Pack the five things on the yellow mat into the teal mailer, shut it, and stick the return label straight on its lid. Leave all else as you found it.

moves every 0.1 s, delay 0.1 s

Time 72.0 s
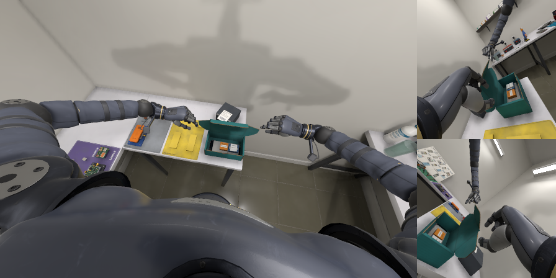C563 R566638331437568539427432501017t515525624i515570625m506543574r490540566l478539560e626583248 L481640338554584497416554503017t515476625i515431625m506456575r490460566l479460559e385572299 E512562

R498501506504491491500 L504496510513514501500
R497502506504491491500 L507499511512514501500
R496502506504490491500 L508501513512514500500
R496502507504490491500 L508503513512514500500
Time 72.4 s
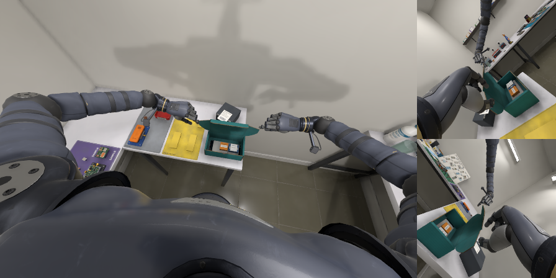C563 R566639333442574534419442486017t515525624i515570625m506543574r490540566l478539560e625581255 L482639343553585501419550531017t515476625i515431625m506456575r490460566l479460559e389571304 E512562

R495502506504490491500 L509503513513513501500
R496502506505490491500 L509503513513513501500
R496502506505490491500 L509502513512514501500
R496502506504491491500 L509502512511513501500
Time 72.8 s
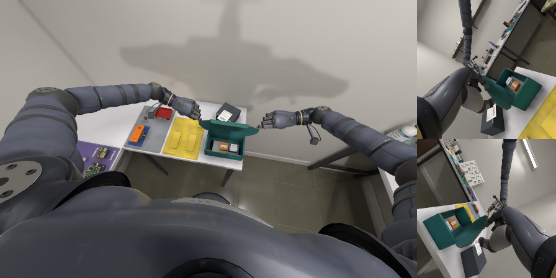C563 R564640336447579531416455470017t515525624i515570625m506543574r490540566l478539560e622579262 L486641349553584506428541556017t515476625i515431625m506456575r490460566l479460559e397573311 E512562

R497502505503492492500 L507502509509509501500
R497501503502494494500 L504501506506506500500
R498500502502497496500 L501500503
R498500500501498498500 L500500500501501500500
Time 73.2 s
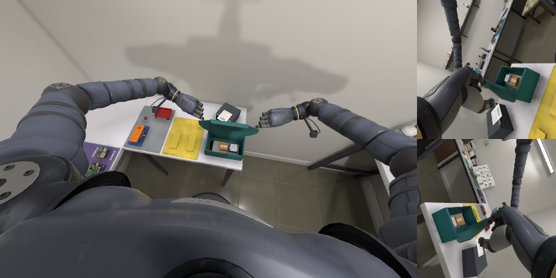C563 R563641338453583529415466459017t515525624i515570625m506543574r490540566l478539560e619577267 L489641352554584509436534570017t515476625i515431625m506456575r490460566l479460559e403573315 E512562

hold
R500500500
hold
hold
R496507503497501500500 L504507501498499501500
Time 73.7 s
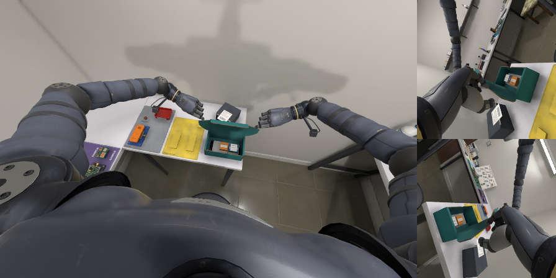C563 R563641338453584529415467458017t515525624i515570625m506543574r490540566l478539560e619577268 L489641352554584509437533570017t515476625i515431625m506456575r490460566l479460559e404573315 E512562

R492514506495501501500 L509515501495498501500
R490518507494503501500 L513519500494497501500
R491519506494505501500 L512519500495494501500
R492514502496510500500 L509513498496489501500
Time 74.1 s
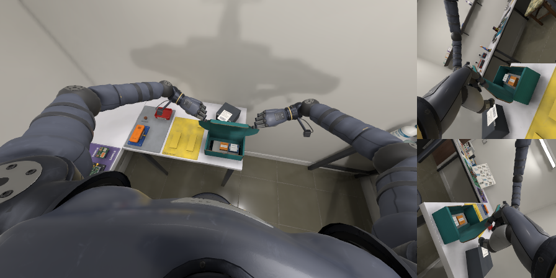C563 R559647340453585524415463464017t515525624i515570625m506543574r490540566l478539560e615580272 L493648352553585506434537565017t515476625i515431625m506456575r490460566l479460559e408577316 E512562

R494507498497516500500 L505507496497484501500
R497502496498518500500 L501502494498482501500
R498500495497518500500 L500500494498481501500
R498500495496518500500 L501500495496482501500
